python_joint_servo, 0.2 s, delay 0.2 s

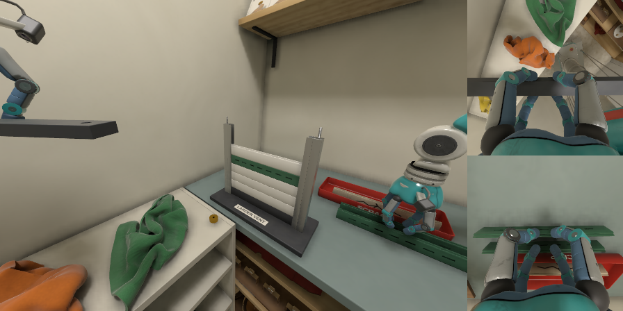R joints 76 81 -119 95 99 -40 32, 384 -495 60, 1 1 -100, 99 -16 0, 28, tips 0 -21 123, 21 0 123, 0 21 123, -21 0 123. L joints 86 65 -64 119 -77 94 9, 383 216 338, 1 -1 -100, 44 -90 1, 37, tips 0 25 122, 25 0 122, 0 -25 122, -24 0 122. Torso joints 511. Base. Head -12 21. Camera 168 -19 364, 91 -19 -36, -20 -98 0
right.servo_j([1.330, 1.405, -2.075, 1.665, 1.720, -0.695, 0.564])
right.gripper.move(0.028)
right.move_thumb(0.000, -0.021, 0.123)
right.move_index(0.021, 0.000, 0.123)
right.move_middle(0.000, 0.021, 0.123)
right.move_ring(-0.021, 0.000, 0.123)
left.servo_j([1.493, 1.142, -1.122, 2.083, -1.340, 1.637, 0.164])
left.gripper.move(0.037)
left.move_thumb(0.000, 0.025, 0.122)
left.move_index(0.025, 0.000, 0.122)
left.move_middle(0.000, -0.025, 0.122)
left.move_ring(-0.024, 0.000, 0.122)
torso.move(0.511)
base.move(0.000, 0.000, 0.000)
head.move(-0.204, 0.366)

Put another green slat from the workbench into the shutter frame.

right.servo_j([1.313, 1.385, -2.076, 1.649, 1.707, -0.682, 0.577])
right.move_index(0.021, 0.000, 0.124)
left.servo_j([1.494, 1.142, -1.122, 2.082, -1.339, 1.639, 0.164])
left.gripper.move(0.022)
left.move_thumb(-0.001, 0.005, 0.112)
left.move_index(0.002, 0.007, 0.110)
left.move_middle(-0.009, -0.003, 0.111)
left.move_ring(0.006, 0.007, 0.105)
